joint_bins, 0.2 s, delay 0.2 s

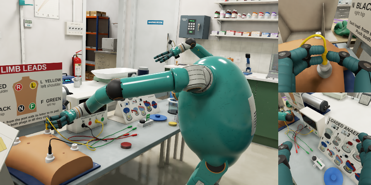R joints 16 87 37 139 -83 63 -66, 387 -237 417, 70 51 -50, 59 -81 0, 126, tips 0 -75 146, 12 74 147, -12 74 147. L joints 80 50 -93 65 20 -95 -151, 624 500 135, 32 93 -20, 94 -34 -5, 3, tips 0 11 130, 12 -8 130, -12 -10 132. Torso joints 468. Base. Camera -239 1319 558, 43 -88 -21, -89 -45 6

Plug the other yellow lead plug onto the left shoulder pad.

127 127 129 128 128 129 128 255 128 128 128 128 128 128 128 128 128 128 128 128 129 128 127 128 43 128 131 130 128 124 129 128 124 129 128 128 128 128
